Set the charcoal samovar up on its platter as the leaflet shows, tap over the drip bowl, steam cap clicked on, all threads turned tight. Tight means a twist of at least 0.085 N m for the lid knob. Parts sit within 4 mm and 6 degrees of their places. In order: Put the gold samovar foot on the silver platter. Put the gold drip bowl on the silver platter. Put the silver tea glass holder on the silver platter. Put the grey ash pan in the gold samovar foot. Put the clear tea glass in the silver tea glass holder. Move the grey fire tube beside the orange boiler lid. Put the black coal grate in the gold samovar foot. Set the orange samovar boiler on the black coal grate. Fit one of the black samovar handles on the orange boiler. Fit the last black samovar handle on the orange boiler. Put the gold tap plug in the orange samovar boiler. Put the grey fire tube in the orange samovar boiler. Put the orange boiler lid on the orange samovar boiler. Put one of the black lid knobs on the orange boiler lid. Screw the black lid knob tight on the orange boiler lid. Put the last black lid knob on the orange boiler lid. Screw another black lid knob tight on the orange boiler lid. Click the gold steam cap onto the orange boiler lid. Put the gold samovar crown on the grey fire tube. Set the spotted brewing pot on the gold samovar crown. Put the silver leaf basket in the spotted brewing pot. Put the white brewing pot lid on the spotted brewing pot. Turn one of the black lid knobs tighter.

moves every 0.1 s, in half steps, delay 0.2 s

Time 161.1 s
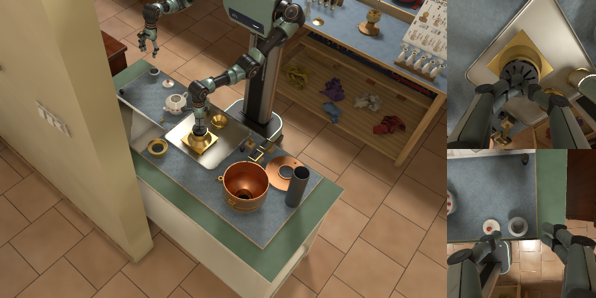C553 R411870697485597482424500566065t500458645i512540646m488540646e451842775 L484880575501600500493500600000t500508646i512494646m488488647e542832629

L502508502
L502510502
L502508500
L504508500
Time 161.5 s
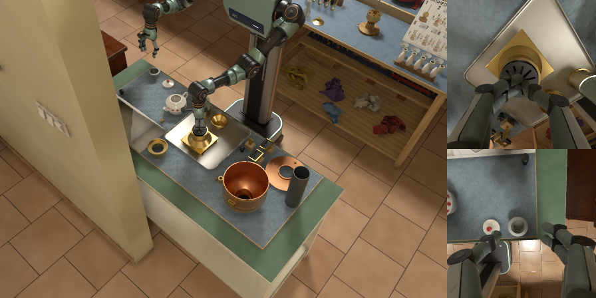C553 R411870697485597482424500566065t500458645i512540646m488540646e451842775 L484882575501600500493500600000t500508646i512494646m488488647e542832629

L504508502
L504510502
L502508502
L504508500
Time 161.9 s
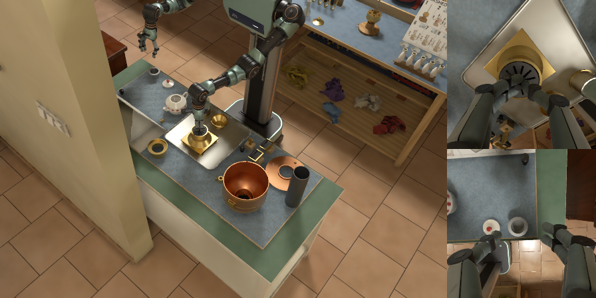C553 R411870697485597482424500566065t500458645i512540646m488540646e451842775 L484885575501600500493500600000t500508646i512494646m488488647e543832629

L504508500
L504508500
L502508502
hold
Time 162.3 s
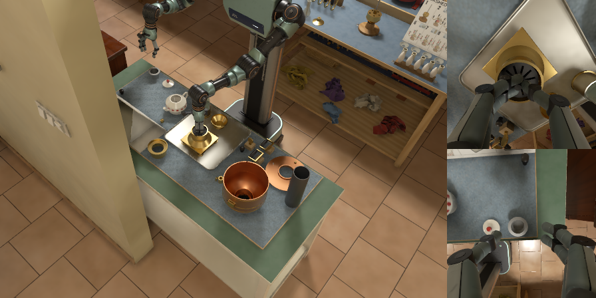C553 R411870697485597482424500566065t500458645i512540646m488540646e451842775 L484887575501600500493500600000t500508646i512494646m488488647e543832629

hold
hold
L504502502m500504499
Lt500499500m500501500
Lt500501500i500499500m500499500
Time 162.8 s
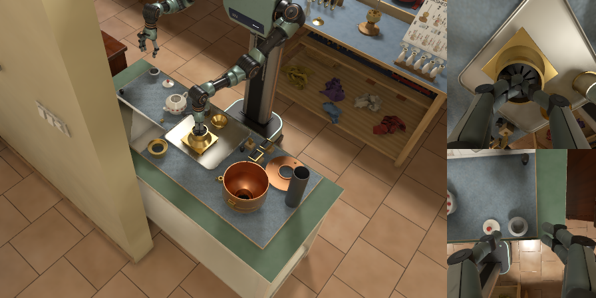C553 R411870697485597482424500566065t500458645i512540646m488540646e451842775 L484888575501600500493500600000t500508646i512494646m488489647e543832629

Lt500502500i500498500m500498500
Lt500504500i500496500m500497500
Lt500505500i500495500m500496500
Lt500507500i500491501m500494500
Li500491501m500494500
